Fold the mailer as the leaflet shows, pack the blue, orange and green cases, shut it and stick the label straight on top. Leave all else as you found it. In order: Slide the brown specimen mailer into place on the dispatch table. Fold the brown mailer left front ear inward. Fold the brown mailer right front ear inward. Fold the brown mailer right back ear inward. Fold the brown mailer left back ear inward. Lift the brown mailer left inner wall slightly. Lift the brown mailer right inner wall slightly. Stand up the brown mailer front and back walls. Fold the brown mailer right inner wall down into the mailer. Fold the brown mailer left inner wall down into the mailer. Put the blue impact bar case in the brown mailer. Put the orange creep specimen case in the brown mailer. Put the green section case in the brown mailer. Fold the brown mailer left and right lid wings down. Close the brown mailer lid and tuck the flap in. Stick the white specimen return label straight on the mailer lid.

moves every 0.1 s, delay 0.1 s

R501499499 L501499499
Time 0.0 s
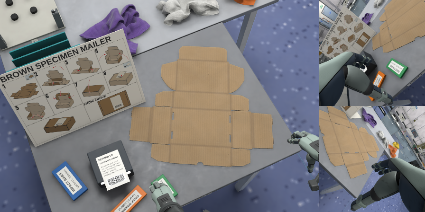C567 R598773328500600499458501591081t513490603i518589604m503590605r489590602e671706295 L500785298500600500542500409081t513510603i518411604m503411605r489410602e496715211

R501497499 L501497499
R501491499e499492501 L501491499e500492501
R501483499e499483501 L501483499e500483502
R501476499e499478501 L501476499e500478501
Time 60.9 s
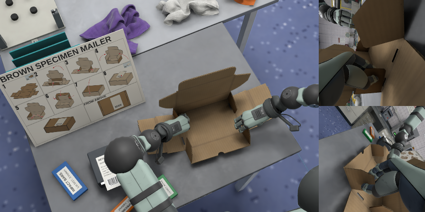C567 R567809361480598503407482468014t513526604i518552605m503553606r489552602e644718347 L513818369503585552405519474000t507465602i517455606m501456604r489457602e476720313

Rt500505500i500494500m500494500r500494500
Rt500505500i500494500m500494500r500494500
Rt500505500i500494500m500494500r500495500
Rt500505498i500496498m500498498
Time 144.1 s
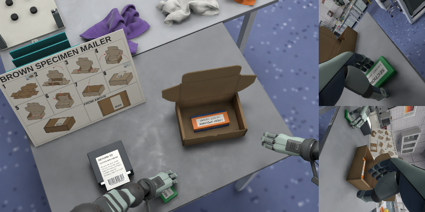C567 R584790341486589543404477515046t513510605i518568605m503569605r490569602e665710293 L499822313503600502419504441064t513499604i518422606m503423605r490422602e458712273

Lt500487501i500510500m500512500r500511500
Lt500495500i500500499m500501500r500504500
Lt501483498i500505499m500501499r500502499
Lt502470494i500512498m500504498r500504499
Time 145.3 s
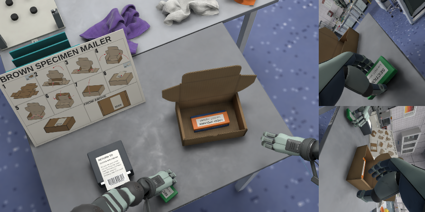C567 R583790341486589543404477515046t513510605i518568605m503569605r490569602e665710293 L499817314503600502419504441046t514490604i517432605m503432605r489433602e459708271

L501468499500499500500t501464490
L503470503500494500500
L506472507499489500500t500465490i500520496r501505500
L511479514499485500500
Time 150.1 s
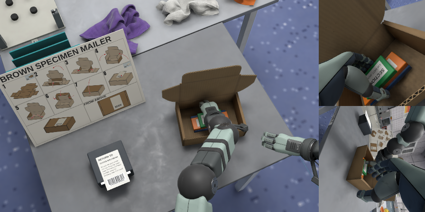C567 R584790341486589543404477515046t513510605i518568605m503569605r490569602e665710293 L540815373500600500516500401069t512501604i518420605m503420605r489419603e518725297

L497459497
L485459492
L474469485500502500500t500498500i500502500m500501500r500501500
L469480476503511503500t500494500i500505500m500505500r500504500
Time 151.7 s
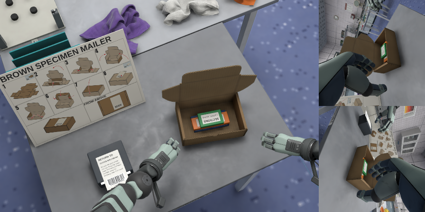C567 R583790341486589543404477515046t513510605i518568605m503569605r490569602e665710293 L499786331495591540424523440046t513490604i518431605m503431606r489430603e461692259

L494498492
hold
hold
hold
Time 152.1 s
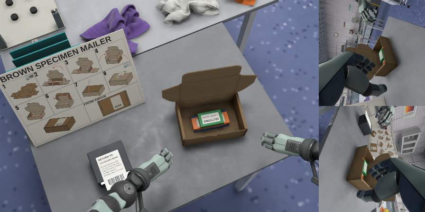C567 R583790341486589543404477515046t513510605i518568605m503569605r490569602e665710293 L494785325498589546415523452046t513490604i518431605m503431606r489430603e457693253

hold
B503500499
B513500496
B526499491
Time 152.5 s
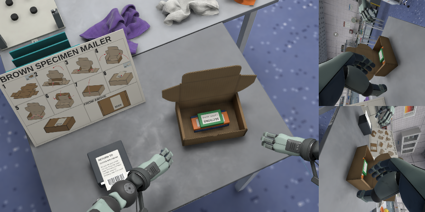C567 R584790342486589544404477515046t513510605i518568605m503569605r490569602e665710294 L494784326498589546415523452046t513490604i518431605m503431606r489430603e457693255

B537498487
B543498485
B545498484
B541498485
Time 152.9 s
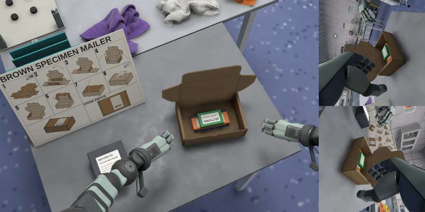C567 R585790355487589544404477518046t513510605i518568605m503569605r490569602e665710304 L495785342500589545414523455046t513490604i518431605m503431606r489430603e456693271

B532498489
B520499493
hold
hold
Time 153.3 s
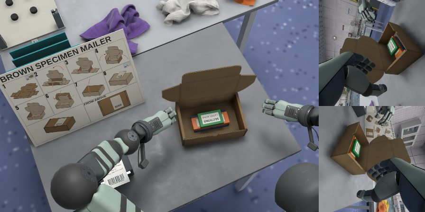C567 R587790369489589544405477522046t513510605i518568605m503569605r490569602e666710314 L497785359501589545412522458046t513490604i518431605m503431606r489430603e455692288

hold
hold
hold
hold
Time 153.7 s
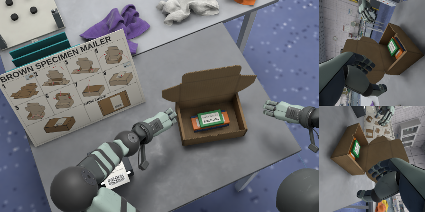C567 R587789367489589545405477522046t513510605i518568605m503569605r490569602e665710313 L497784358501589546412523458046t513490604i518431605m503431606r489430603e455692288

hold
hold
R497491504500487497500 L499493503499512502500
R494484511499475494500 L498487509498523505500
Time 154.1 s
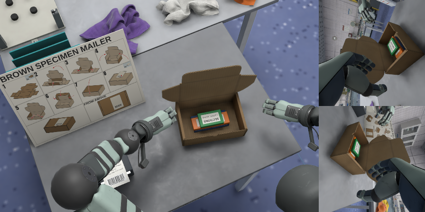C567 R587790368488589544405478520046t513510605i518568605m503569605r490569602e664708314 L497784359502589545411522460046t513490604i518431605m503431606r489430603e456692289

R492481515499470493500 L497485513498528506500
R492481514499469494500 L497486512498528506500
R492480513499469494500 L498486511498528506500
R491480512499469493500 L499485512498528506500
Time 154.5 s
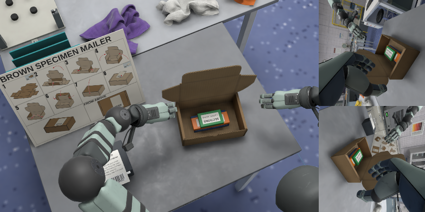C567 R584783374480591537403486482046t513510605i518568605m503569605r490569602e656702319 L497779364511591541401515493046t513490604i518431605m503431606r489430603e459692293

R490482513499469493500 L500487513497528506500
R490483514499470494500 L500490515497528506500
R489485515499469493500 L502492516497529506500
R488487516499469493500 L503493517498528506500
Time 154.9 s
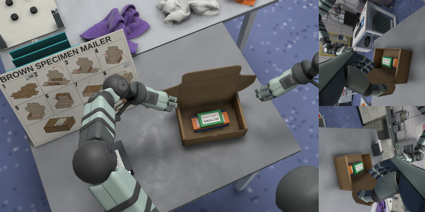C567 R580775381474594524423495436046t513510605i518568605m503569605r490569602e637699331 L497774371519594530408506540046t513490604i518431605m503431606r489430603e466700307

R487490517499469493500 L503495517498528506500
R486493518500471494500 L503496517498526506500
R486495519500478495500 L504497517498520505500
R487499517500487497500 L505500515499512503500
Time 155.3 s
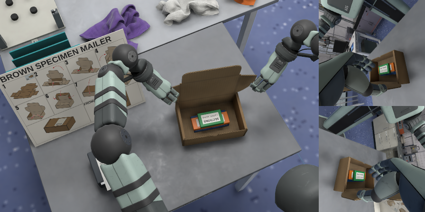C567 R574771389475596511458500409046t513510605i518568605m503569605r490569602e617708341 L499772378520596519431501572046t513490604i518431605m503431606r489430603e473715320

R489515510 L507514511
R490529504500499500500t500503500i500498500m500498500r500498500 L508528506t500498500i500502500m500502500r500502500
R493528501t500506500i500495500m500495500r500495500 L507528503t500495500i500505500m500505500r500505500
R496519501m500495500 L504519502m500505500
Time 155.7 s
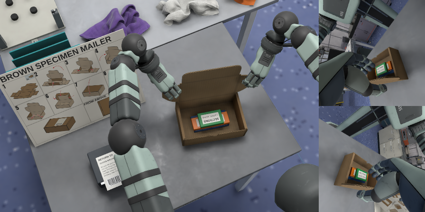C567 R570778393476597509465500406046t513510605i518568605m503568605r490569602e611717345 L502778383520597516436500577046t513490604i518432605m503431606r489431603e478723324

R498509499t500505500i500495500m500495500r500495500 L502509500t500495500i500505500m500506500r500505500
Rt500504500i500495500m500495500r500496500 Lt500496500i500505500m500506500r500506500
Rt500504500i500494500m500495500r500496500 Lt500496500i500505500m500506500r500506500
R501499496t500504500i500494500m500494500r500496500 L501499496t500496500i500505500m500506500r500506500
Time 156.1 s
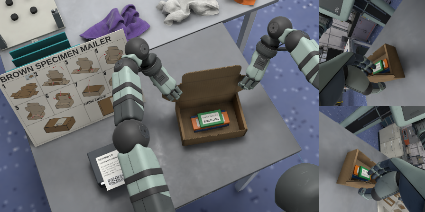C567 R568783394476597509465500406032t513517605i518561605m503561606r490562602e610720346 L503784384520597517436500577033t513484605i518439605m503439606r489438603e479727325

R501499496500501500500t500505500i500494500m500494500r500496500 L501499495500499500500t500496500i500505500m500506500r500506500
R501499495500502500500t500505500i500494500m500494500r500496500 L501499495500498500500t500496500i500505500m500506500r500506500
R500499494500503500500t500505500i500494500m500494500r500496500 L502499494500497500500t500496500i500505500m500506500r500506500
R500499494500504500500t500505500i500494500m500494500r500496500 L503499494500496500500t500495500i500505500m500506500r500506500
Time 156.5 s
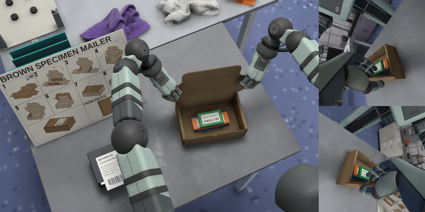C567 R569783393476597509463500407020t513522605i518554606m503554606r490557602e611718345 L503784383520597517435500576022t513480605i518444605m503446606r489445603e478724324

Rt499500500i500494500m500494500r500496500 L502499495t500495500i500506500m500506500r500506499
R501499497t500499500i500494500m500494500r500496500 Lt499500500i500506500m500506500r500501499
Ri500494500m500494500r500496500 Li500506500m500506500
Ri500494500m500494500r500496500 Li500506500m500506500
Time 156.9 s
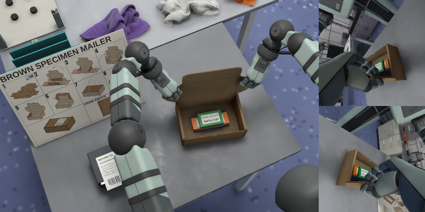C567 R569783392476597510460500408013t513523605i518548606m503548606r490553602e612717345 L504784382519597518432500574014t513477605i518450606m503452606r489449603e477722324

Rt500507499i499496499m500498499r500494500 Li500506500
R500499498t502521494i499490495m500496497r500492500 Lt501491498i500504498m500502498
Rt503532487i498485492m501493495r500495499 L501499497t502477493i499510495m500505496r500502499
R501499497t504534483i499485491m501490494r501493497 L502500497t504466485i499515491m501508494r500504499
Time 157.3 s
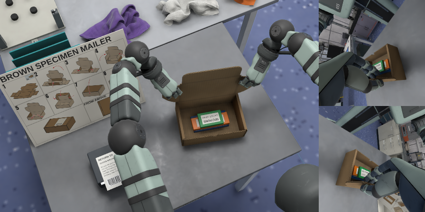C567 R569783392476597510461500408004t513526605i517541604m503544605r489549603e612717345 L504784382519597518432500574009t512478605i518457606m503457606r489448602e477723324

Rt503530484r501492496 Lt504469485i499513492m501511494
Ri498486492m500489494r501493497 Lt504472486i499513493m501514492
R500498499501501500500r501494498 Lr501503499
Ri499485492 Lr501503499
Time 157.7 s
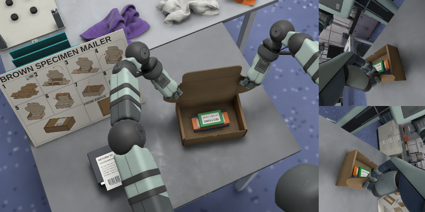C567 R569783391476597510461500408000t513530604i517539603m505543604r489547602e612716345 L504784382519597517433500574000t513470603i517461603m504456605r489450601e477722324

R500499498 Lm500513493
R499499494500505500500 L503499494500495500500
R498499489500510500500 L506499491501490500500
R496499486501514500500 L509499489502486500500
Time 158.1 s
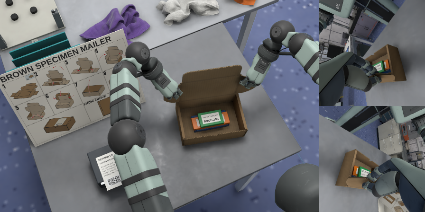C567 R569783391477597511456500410000t513530604i517538603m505542604r490546602e615713343 L504784381518597518429500571000t513471603i517462603m503457605r490452601e476718322

R495499486502517501500 L511500489502482500500
R493500487502523502500m499492495r500496498 L512500489502476500500
R492500488502530502500e525483488 L513501490502471500500t502472486m501510494r500501500e501465483
R491500489502533502500e525486488 L513501492502468499500e501470482
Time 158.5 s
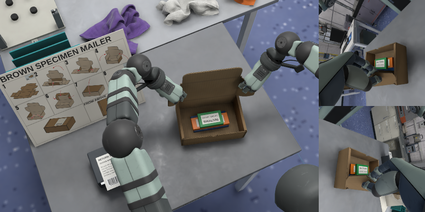C567 R567783386480596518436502424000t514530604i517539604m506541604r490543601e620706340 L507784377513596524414498551000t514471603i517461603m503459604r490453600e476706318

R490501490502533502500e521489489 L513501494503467499500e502475484
R489501491502532502500t502530485i499484491r500499500e516491490 L513501496503467498500e504479486
R489501492502533503500 L513501497503468498500e506482489
R489501494502531503500 L512501498502470498500e507486492
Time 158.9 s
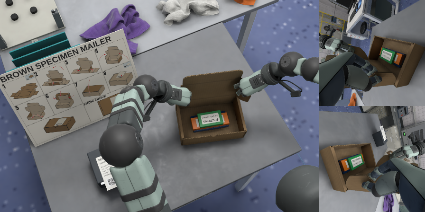C567 R563783382491595529405501468000t514530604i517539604m506540603r490542601e631699333 L513784375499595531400499499000t514470603i517461603m505459604r490454600e478692309

R489501495503528503500 L512501499503472498500i499514491m499509495r500501500e508489494
R493504490508519504500i499483490m498493496r501498499 L509505494509482499500t500478491i499511494m499507497r500500501
R499509485514508505500 L505509487515492501500
R502512482518501504500 L503512483519498502500t501475489i499513493m498507496r500501500
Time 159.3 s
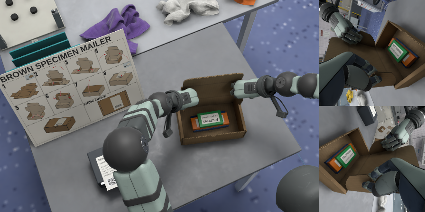C567 R560784380498593537400498500000t514530604i517539604m506540603r490542601e632697332 L517785374490593536405503468000t514470603i517461603m506459604r490454601e480688306

R503515481520498503500 L502515483520502503500t502473486i499515491m500509495r500502499
R504518483521495502500 L501517483520505505500
R506520484521493501500 L500518485520508507500t502470485i498518490m502511494
R505521487520493500500 L500518487520507507500r500501500
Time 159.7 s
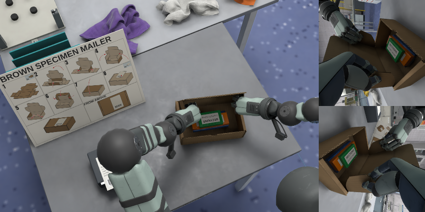C567 R561789374493579561400493497000t514530604i517539604m506540603r490542600e638702332 L517790367487579560405507470000t513470603i517461603m504459605r490456600e476692308

R504521489518495500500 L500517489519505506500
R504519491515497500500 L500515492515503505500t501476490i498515492m500508496
R503515494512498499500 L500511494512502504500t500479492i498514494m500507497
R503510496507499499500 L500505497507501503500
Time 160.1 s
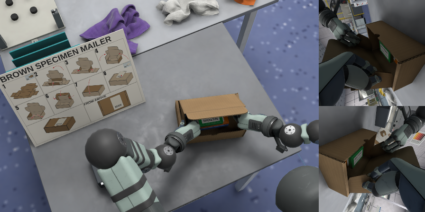C567 R562795370488560579401495488000t513530604i517539604m506540603r490542600e644717336 L517797363486560579402505479000t513470604i518461604m504460605r490456600e467708313

R502506498503499500500 L500501498
hold
hold
hold
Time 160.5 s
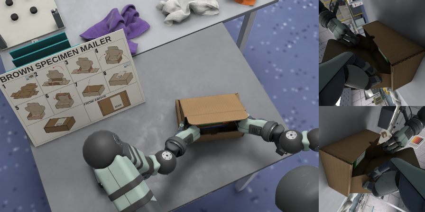C567 R563797369487554583401496487000t513530604i517539604m506540603r490542600e645723337 L517799363485554583402504480000t513472605i518462604m504460606r490456600e464714314

hold
Rt503529485i498482489 L500499500
L500499501
hold
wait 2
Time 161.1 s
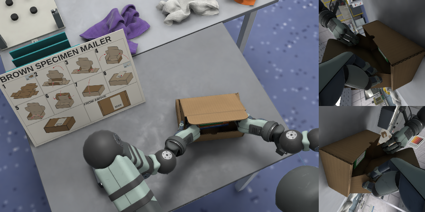C567 R563797369487554583401496487000t513530604i516539604m506540604r490542600e645723337 L517799363485554583402504480000t513472605i518462604m504460606r490456600e465713314

Rt502517493i499490495m498495498
Rt500502500i500499500m500499500r500499500
Rt500499500i500501500m500501500r500501500
Rm501501500
Rt500500499i501501499m501501499r500502500 Lt500477490m500506497
Ri501501500m501501500r500502500
Rt501497500i501508500m501506500r500507501
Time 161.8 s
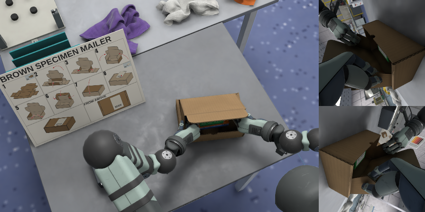C567 R563798369487554583401496487002t512527604i518541604m507542604r490543600e645723337 L517799363485554583402504480000t513472605i518462604m504460606r490456600e465713314

Rt501496500i501512501m499508501r500507501
R500499499t501497501i500511501m498507501r499507501
Rt500500501i500506501m498504501
R501497497t499498501i499505501m498506501r499506501 Lt501474488i498514492m500507496
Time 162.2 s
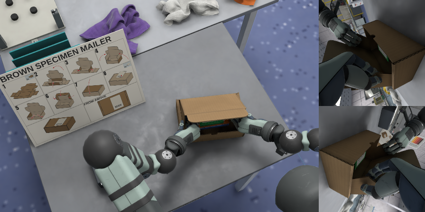C567 R563798369487554583401496487014t513524604i518551605m506550605r490551601e645723337 L517799363485554583402504480000t513471604i518462604m504460606r490456600e465713314

R502495491t499495500i499507500m498509500r500508501e505500497 Lt502471486i498516490m501508495
R503491484t500491500i499510500m498511500r500510500e509499495 Lt502468484i498518489m501509495r500501500
R505487477t500489500i500511500m499512500r500510500e512499492 Lt502471486i498516490m502508495
R513486478t500488500i500512500m499512500r500511500 Lt503469484i498518489m500509495
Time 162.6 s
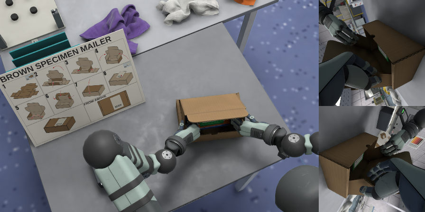C567 R563795365487554583401496487029t513518605i517559605m504560605r490560602e647723336 L517799363485554583402504480000t512471604i517462604m505460606r490457601e465713314

R525489488t500488500i500512500m500512500r500512500 Lr500501500
R533490498497505500500t500488500i500512500m500511500r500513500
R535490503490514502500t500488500i500512500m500511500r500512500 Lr500502499
R529486507485519503500t500488500i500511500m500511500r500511500
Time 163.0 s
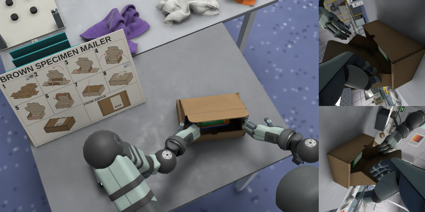C567 R575790361491557582400495492057t513504605i517574605m503574605r489574602e658720327 L517799363485554583402504480000t512471604i517462604m505460606r490457601e465713314

R520481511484521503500t500488499i500511500m500512500r500511500e478438487
R514477514484522502500t500489497i500510498m500512499r500509499e458428488 Lt502472486i498517490m499508495r500501500
R506475516485521502500t500489495i500510496m500512497r500512497e445431486 Lt501478491i498513493m499506497r500500501
R499474517486521503500t500489495i500510495m500511496r500512495e441442483 Lt501477490i498514492m499507496
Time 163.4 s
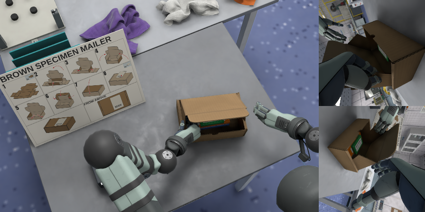C567 R584782366512577563404494527081t512488602i518588605m503590604r489589602e646690318 L517799363485554583402504480000t512471604i517462604m505460606r490457601e465713314

R493473518485522504500t500489494i500513493m500511494r500513494e440453481 Lt502472487i498517490m499509495r500502499
R488471518482524504500t498493496i500512493e442463480 Lt502475489i498516491m500508496
R481472516481525504500i500510494e447474484 Lt502472486i498517489m500508495r500503499
R473477510481526504500t500499499r500501499e452486492 Lt502475489i498516491m500507496r501502499
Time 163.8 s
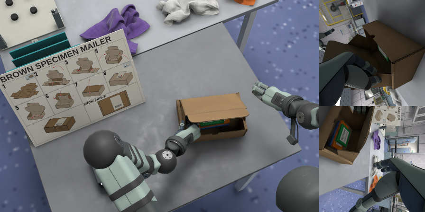C567 R581772372525588540416499554081t512479598i517597600m503600599r489601596e627676311 L517799363485554583402504480000t512471604i517462604m505460606r490457601e465713314

R468484503481526504500 Lt502472487i498518489m499509495
R465491497481526504500t502500500 L500500499t503469484i498519488r501503499
R465497493481525504500t501500500
R465500491481525504500 Lm498510494r500502499
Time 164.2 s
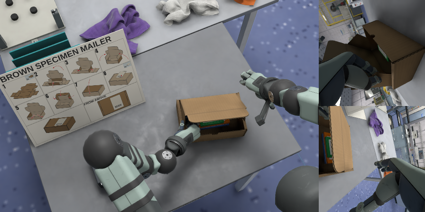C567 R567767373529596503442515580081t512479597i517600599m503601598r489601596e608672309 L517799363485554583402504480000t512471604i517462604m507460606r490458601e465713314

R466501490481526504500 Lr500503499
R467503490481525504500
R468506489482525504500 Lm500509495
R471511489483524504500
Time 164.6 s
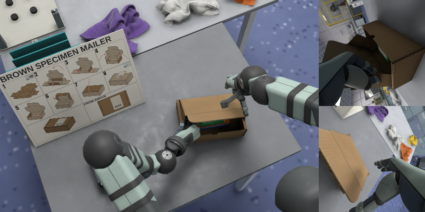C567 R552767368518593467473537589081t513479597i517600599m503601598r489601596e596677315 L517799363485554583402504480000t512471604i517462604m504460606r490458601e465713314

R474516488486518503500 Lm501508496r501504498
R477522487493509502500 Lm502507496
R483521489
R492512493500500500500
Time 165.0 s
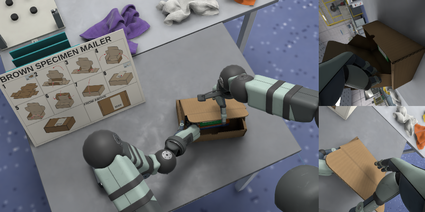C567 R540775363506586450491551586081t513479597i517600599m503601598r489601596e589685322 L517799363485554583402504480000t512471604i517462604m502460606r490458601e465713314

hold
hold
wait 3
R502499500
hold
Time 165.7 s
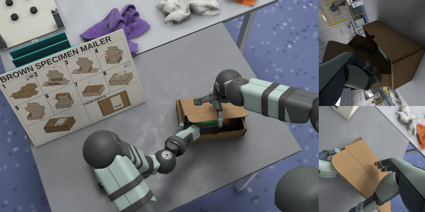C567 R539777362506586450491550586081t513479597i517600599m503601598r489601596e587687323 L517799363485554583402504480000t512471604i517462604m502460606r490458601e465713314

R502500500
hold
hold
R502505501497500500500 Lt503475489i498516491m502506497r500502499
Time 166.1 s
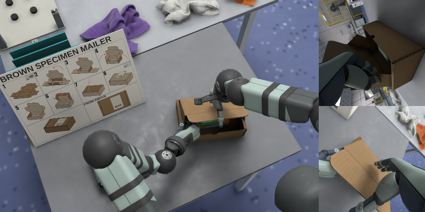C567 R540777362506586450491550586081t513479597i517600599m503601598r489601596e587687323 L517799363485554583402504480000t512471604i517462604m502460606r490458601e465713314

R503510503494499500500 Lt501490497i499506497m501502499r500501500
R504513505493499499500 Lt500501500i500499500m500499500r500499500
R503512504494499499500 Li500500499
R502507502 Li501500500
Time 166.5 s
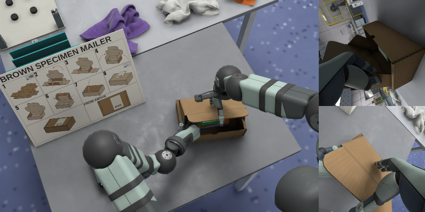C567 R541781364507582443491557581081t513479597i517600599m503601598r489601596e586690326 L517799363485555582402504480000t512473605i517461604m502459606r490458601e465713314

R501501500499499500500 Lt500499500i501500500m500499500r500499500
R501499499 Lt500501500i500498500m499498500r500498500
Lt501505499i500491500m499492499r500494500
Lt501506499i500485501m500490500r500493500
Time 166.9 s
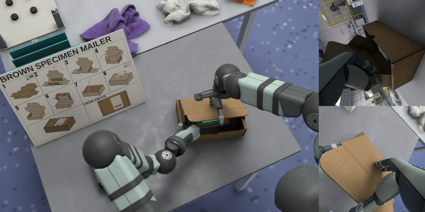C567 R541782364508581441490559580081t513479597i517600599m503601598r489601596e585692327 L517799363485554583402504480003t511474605i517460604m502457606r490456601e465713314

Ri501503497 Lt501503500i500489501m501491500r500493501
Ri501504496 Lt501500500i500495501
Ri501504495 L501498498t500500501i500497501m501495500r500495501
Ri501504494 L502495493t500504501i500494501m501493500r500492500
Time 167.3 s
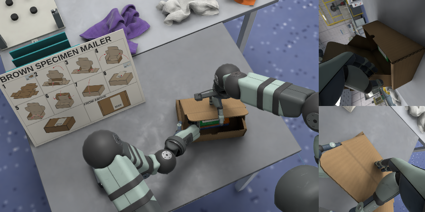C567 R541782364508581442490559580081t513478597i518601599m503601598r489601596e585692327 L517799363485555582402504480017t512478604i517448605m502448605r490448602e465713314

Ri500501498 L503492488t500508500i500491500m501491500r500491500
Ri500498501 L501489483t500510500i500489500m501489500r500490500
Rt500501500i499501499r500499501 L495487480t500511500i500488500m500489500r500489500
Rt500506503i499499500m500498501r500497502 L477490481t500512500i500488500m500488500r500488500
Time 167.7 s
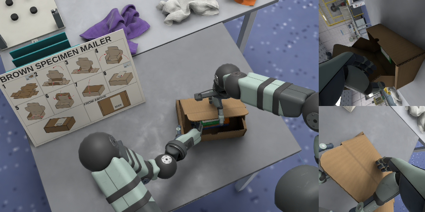C567 R541782364508581441490559580081t513478597i518603596m503601598r489601596e585692327 L517795358485555582402504480035t512485605i518438606m503437605r490438602e463712312

Rt500507503 L459495485499501500500t500512500i500488500m500489500r500487500
L452499496492502498500t500512500i500489500m500488500r500488500
L454502510484502497500t500512500i500489500m500489500r500488500
L466506529478502498500t500512499i500490500m500488500r500490500
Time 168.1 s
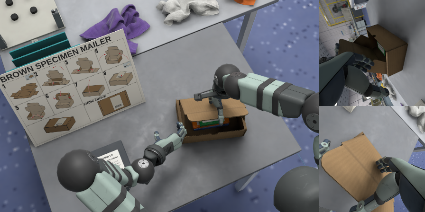C567 R540782364508581442490559580081t512482599i517602595m503601599r489598597e585692327 L497794355489564576402504482068t512502605i518421606m503421606r490421602e456701299

L479508545475502498500t501511497i500489498m500489499r500491500
Rt501503502 L489509553473501498500t500512495i500489496m500488497r500489498
Ri500499501 L495509553474501497500t499512495i500489495m500489496r500488496
Rm500498501 L502509550476501497500t500511494i500491495m500488494r500488494e513533531
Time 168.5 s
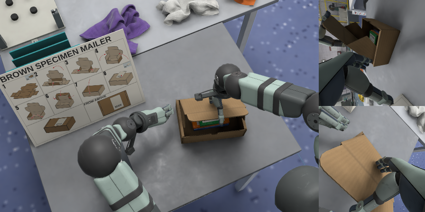C567 R541782364508581442490559580081t513482599i517602595m504600599r489598597e585692327 L491798373492585552401501484081t513514602i518412605m503409604r490410602e466698306

Rt500504502r500499501 L507510546478501497500t498507496i500492495e506545528
Rt500505502 L515510539479501497500t498503498i500492495r500495497e510550527
Rt500504501 L526510531479501498500t501501499i500493495e519552528
Rt501502500i500501499m500499500 L536510523481501498500i500494496e528551525
